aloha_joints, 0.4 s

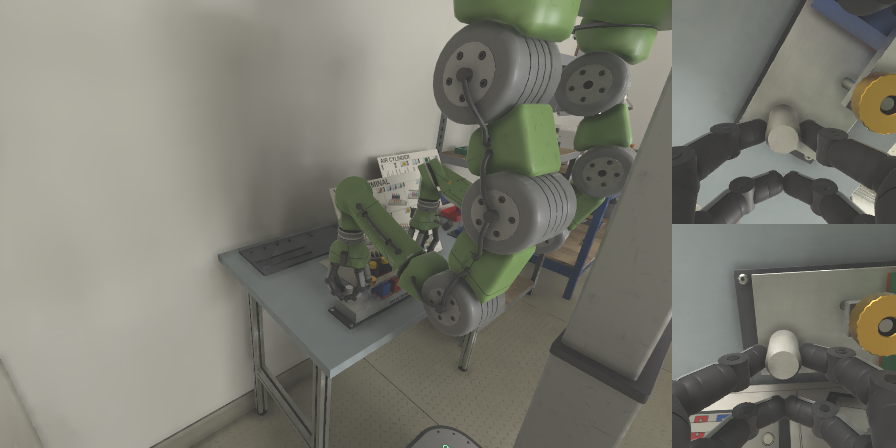R joints -8 -23 35 98 125 141 45, 380 -155 69, 0 0 -100, 3 100 0, 16, tips 18 -16 146, 18 16 146, -18 6 142, -18 -6 142. L joints -5 -24 27 108 123 145 157, 353 171 70, 0 0 -100, -87 -49 0, 17, tips 19 15 147, 18 -17 146, -18 -7 142, -18 7 142. Torso joints 778. Base. Camera -143 639 551, 70 -59 -40, -63 -77 4
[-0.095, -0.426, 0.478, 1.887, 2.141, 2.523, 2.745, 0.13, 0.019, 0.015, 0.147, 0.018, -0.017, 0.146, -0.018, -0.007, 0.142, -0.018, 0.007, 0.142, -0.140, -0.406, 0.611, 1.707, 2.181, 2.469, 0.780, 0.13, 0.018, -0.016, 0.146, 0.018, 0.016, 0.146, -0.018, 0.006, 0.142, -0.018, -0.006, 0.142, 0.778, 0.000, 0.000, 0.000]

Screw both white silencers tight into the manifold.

[-0.086, -0.451, 0.598, 1.770, 2.184, 2.466, 1.951, 0.01, 0.019, -0.004, 0.138, 0.018, 0.010, 0.133, -0.018, 0.008, 0.135, -0.018, -0.008, 0.135, -0.103, -0.359, 0.475, 1.826, 2.138, 2.520, 1.541, 0.01, 0.018, 0.003, 0.137, 0.018, -0.014, 0.131, -0.018, -0.011, 0.133, -0.018, 0.012, 0.133, 0.779, 0.000, 0.000, 0.000]
